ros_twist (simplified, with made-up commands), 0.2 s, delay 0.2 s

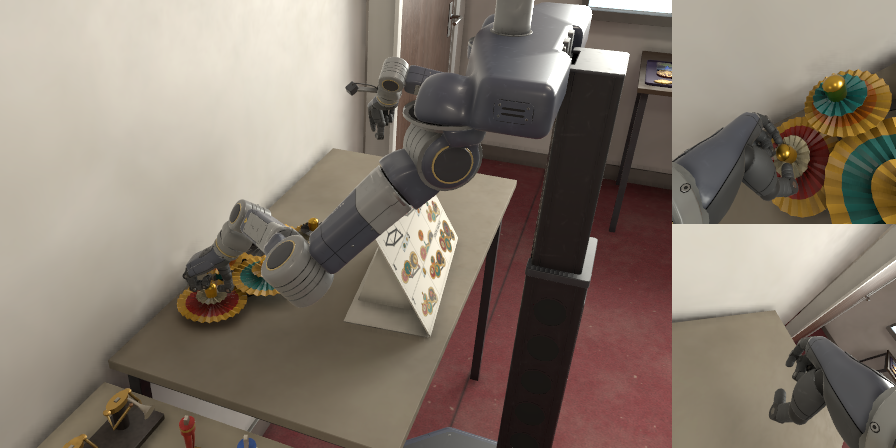R 438 -479 1001, -1 1 -100, 53 -85 -1, 22, tips 17 21 106, 17 73 107, 7 43 74, -10 40 66, -21 39 60. L 589 155 848, -1 -1 -100, -98 -20 2, 19, tips 17 -23 106, 17 -71 107, 6 -43 74, -10 -41 65, -21 -38 58. Base. Camera -148 1166 1735, 34 -79 -50, -92 -40 0

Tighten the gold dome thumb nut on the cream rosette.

right_twist: {linear: {x: 0.001, y: -0.002, z: -0.001}, angular: {x: 0.00, y: 0.00, z: 0.00}}
right_gripper: {position: 0.022}
right_thumb: {thumb_x: 0.000, thumb_y: 0.000, thumb_z: 0.000}
right_index: {index_x: 0.000, index_y: 0.000, index_z: 0.000}
right_middle: {middle_x: 0.000, middle_y: 0.000, middle_z: 0.000}
right_ring: {ring_x: 0.000, ring_y: 0.000, ring_z: 0.000}
right_little: {little_x: 0.000, little_y: 0.000, little_z: 0.000}
left_twist: {linear: {x: -0.004, y: 0.000, z: 0.002}, angular: {x: 0.01, y: -0.03, z: 2.02}}
left_gripper: {position: 0.019}
left_thumb: {thumb_x: 0.000, thumb_y: 0.000, thumb_z: 0.000}
left_index: {index_x: 0.000, index_y: 0.000, index_z: 0.000}
left_middle: {middle_x: 0.000, middle_y: 0.000, middle_z: 0.000}
left_ring: {ring_x: 0.000, ring_y: 0.000, ring_z: 0.000}
left_little: {little_x: 0.000, little_y: 0.000, little_z: 0.000}
cmd_vel: {linear: {x: 0.000, y: 0.000}, angular: {z: 0.00}}
